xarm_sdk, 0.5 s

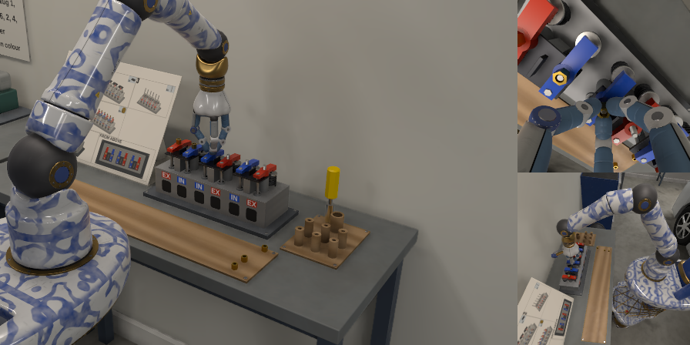R 567 11 146, 0 0 -100, 22 -98 0, 7, tips 0 -11 146, 10 6 147, -10 6 146. Base. Camera -567 -798 737, 78 46 -43, 52 -85 4
arm.set_servo_cartesian([567.5, 11.1, 146.2, 179.9, -0.1, 12.8])
arm.set_gripper_position(42)
arm.move_thumb(0.0, -11.4, 146.4)
arm.move_index(10.0, 5.6, 146.7)
arm.move_middle(-10.2, 5.7, 146.2)
base.move(0.0, 0.0, 0.0)

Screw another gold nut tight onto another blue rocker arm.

arm.set_servo_cartesian([567.7, 11.2, 146.8, 180.2, 0.0, -52.3])
arm.set_gripper_position(0)
arm.move_thumb(0.0, -0.6, 141.1)
arm.move_index(-4.1, -2.2, 138.5)
arm.move_middle(3.0, -1.7, 138.1)
base.move(0.2, 0.0, 0.0)
